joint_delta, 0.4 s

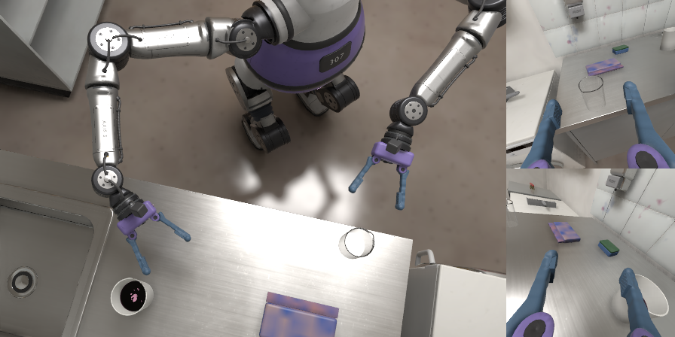R joints 49 117 -60 87 -1 35 -79, 432 -695 141, 95 12 -28, 14 -99 2, 100. L joints 113 0 -108 81 -141 20 -95, 582 -215 142, 57 -77 -27, -79 -61 5, 100. Torso joints 108. Camera 607 -551 1141, -23 12 -97, 53 85 -2

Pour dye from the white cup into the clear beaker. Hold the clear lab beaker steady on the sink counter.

R570485413388538532458500 L387494578443364472455500
